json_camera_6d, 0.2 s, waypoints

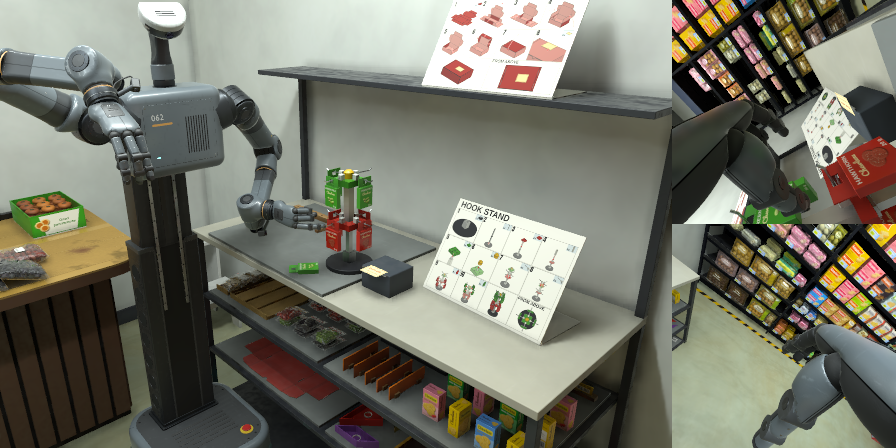R -410 -109 1120, 1 94 35, 66 26 -71, 96, tips 17 -13 122, 29 106 123, 6 107 125, -18 107 121. L -59 -16 1733, 95 -4 30, -30 -27 91, 51, tips 17 0 123, 28 -92 125, 6 -44 74, -13 -40 66. Base. Camera 806, -1 -94 -35
{"right": {"position": [-0.410, -0.109, 1.120], "rotation": [0.754, -0.240, 0.612, 0.657, 0.257, -0.709], "gripper": 0.096, "thumb": [0.017, -0.013, 0.122], "index": [0.029, 0.106, 0.123], "middle": [0.006, 0.107, 0.125], "ring": [-0.018, 0.107, 0.121]}, "left": {"position": [-0.059, -0.016, 1.733], "rotation": [-0.047, 0.961, 0.272, -0.302, -0.273, 0.913], "gripper": 0.051, "thumb": [0.017, 0.000, 0.123], "index": [0.028, -0.092, 0.125], "middle": [0.006, -0.044, 0.074], "ring": [-0.013, -0.040, 0.066]}, "base": [0.000, 0.000, 0.000]}

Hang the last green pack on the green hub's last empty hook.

{"right": {"position": [-0.409, -0.109, 1.120], "rotation": [0.754, -0.240, 0.612, 0.657, 0.257, -0.709], "gripper": 0.096, "thumb": [0.017, -0.013, 0.122], "index": [0.029, 0.106, 0.124], "middle": [0.006, 0.107, 0.125], "ring": [-0.018, 0.107, 0.121]}, "left": {"position": [-0.074, 0.039, 1.786], "rotation": [-0.544, 0.829, 0.130, -0.172, -0.261, 0.950], "gripper": 0.051, "thumb": [0.017, 0.001, 0.123], "index": [0.028, -0.092, 0.125], "middle": [0.006, -0.044, 0.073], "ring": [-0.013, -0.040, 0.067]}, "base": [0.000, 0.000, 0.000]}
